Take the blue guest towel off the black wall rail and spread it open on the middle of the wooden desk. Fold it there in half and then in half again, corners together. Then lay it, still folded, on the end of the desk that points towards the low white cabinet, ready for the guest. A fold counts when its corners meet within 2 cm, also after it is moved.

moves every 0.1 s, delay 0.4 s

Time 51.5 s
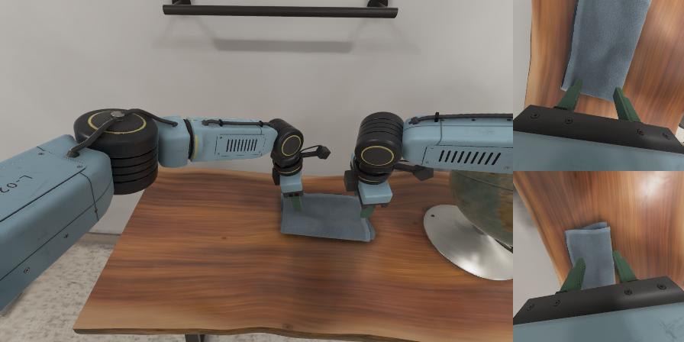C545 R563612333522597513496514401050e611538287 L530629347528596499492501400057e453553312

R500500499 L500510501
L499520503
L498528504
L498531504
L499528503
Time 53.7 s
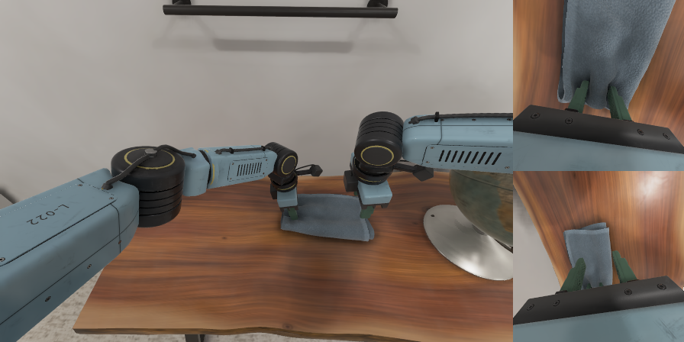C545 R563612332522597513496514401050e611538287 L530646349529596498492500400030e460565306

L500502500500500500490
L499502500500500500491
L499502500500500500491
L499502500500500500492
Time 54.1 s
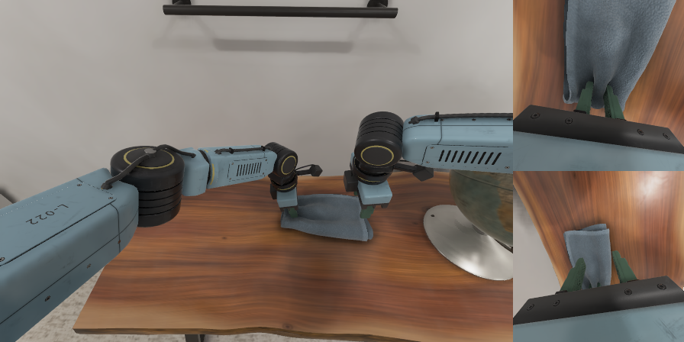C545 R563612332522597513496514401050e611538287 L530646349528596498493500400018e460565306

L499502499500500500492
L499502499500500501492
hold
hold
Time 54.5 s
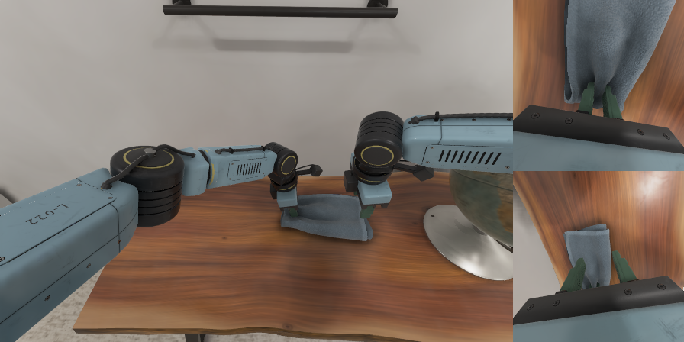C545 R563612332522597513496514401050e611538287 L530646349529596498492501400016e460565306

hold
hold
L494495499
L487486499499499502500
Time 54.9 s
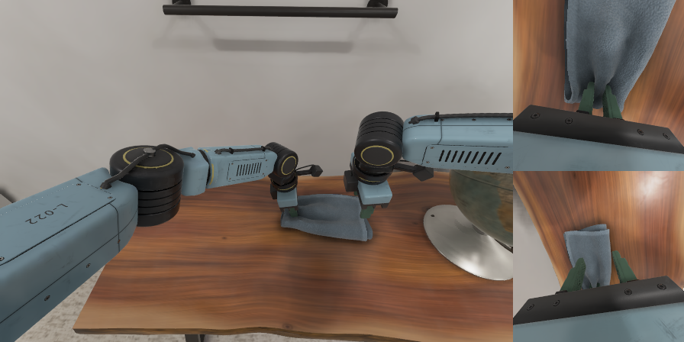C545 R563612332522597513496514401050e611538287 L529646349528596499492501400016e460565307

L479477500499499504500
L474471499500500505500
L467474499500500505500
L462481499500500505500e465479507
L459489499500500504500e465483504
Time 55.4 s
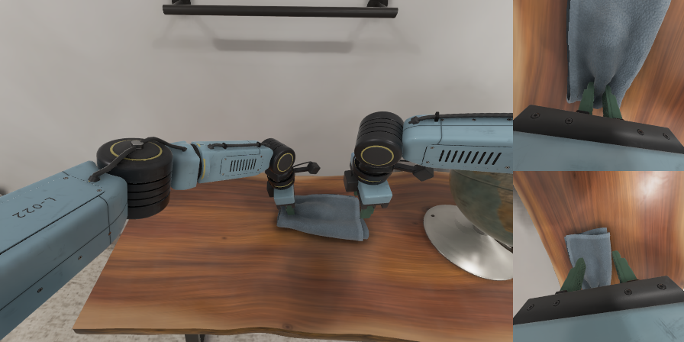C545 R563612332522597513496514401050e611538287 L526642349526596498493500400016e456563308

L458495498500500504500e466489501
L457498498499500505500e469492499
L457499499500500505500e471493498
L456500499500500504500e469493496
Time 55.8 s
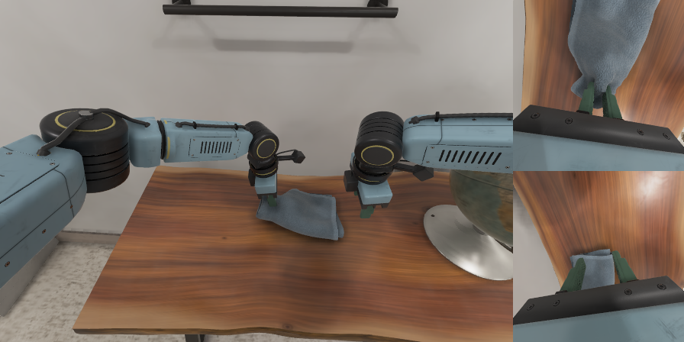C545 R563612332522597513496514401050e611538287 L511632349519598500493501400016e441553312

L457500499500499504500e470494494
L457500499500499504500e471494493
L457500499500500504500e473492493
L457501499500500505500
